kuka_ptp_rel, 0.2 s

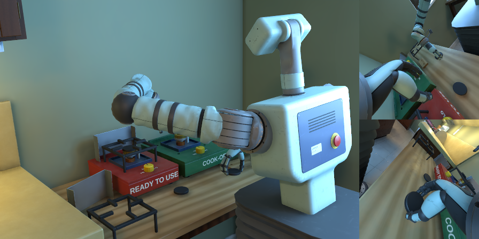R joints 37 52 -43 126 82 -73 14, 379 -97 59, 0 2 -100, 32 95 2, 51, tips 13 8 104, 20 71 105, 5 72 105. L joints 96 60 -77 87 153 -78 -36, 515 111 254, -1 -3 -100, 13 99 -3, 50, tips 13 -8 104, 20 -71 105, 6 -71 106. Torso joints 227. Base. Camera -661 1021 724, 74 -61 -28, -64 -76 -4

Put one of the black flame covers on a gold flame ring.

R: PTP_REL {A1 3.09, A2 3.46, A3 3.01, A4 -0.47, A5 3.98, A6 -0.69, A7 3.88}
R: GRIP(36.3)
L: GRIP(50.1)
